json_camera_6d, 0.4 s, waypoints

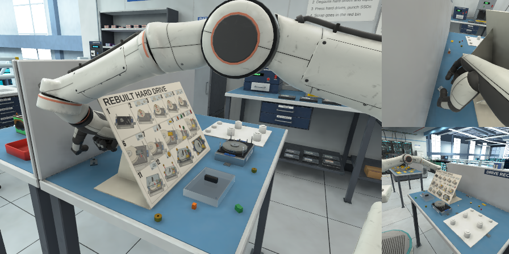R -330 73 765, -40 73 55, 60 -24 76, 18, tips 24 39 155, 24 95 157, 9 62 105, -14 57 94, -30 55 85. Base. Camera 369, 4 -95 -31
{"arm": {"position": [-0.330, 0.073, 0.765], "rotation": [-0.687, -0.641, 0.343, 0.604, -0.240, 0.760], "gripper": 0.018, "thumb": [0.024, 0.039, 0.155], "index": [0.024, 0.095, 0.157], "middle": [0.009, 0.062, 0.105], "ring": [-0.014, 0.057, 0.094], "little": [-0.030, 0.055, 0.085]}, "base": [0.000, 0.000, 0.000]}

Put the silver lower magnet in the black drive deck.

{"arm": {"position": [-0.331, 0.128, 0.784], "rotation": [-0.681, -0.641, 0.354, 0.617, -0.241, 0.749], "gripper": 0.019, "thumb": [0.024, 0.039, 0.155], "index": [0.024, 0.094, 0.157], "middle": [0.009, 0.062, 0.105], "ring": [-0.014, 0.057, 0.093], "little": [-0.030, 0.056, 0.085]}, "base": [0.000, 0.000, 0.000]}
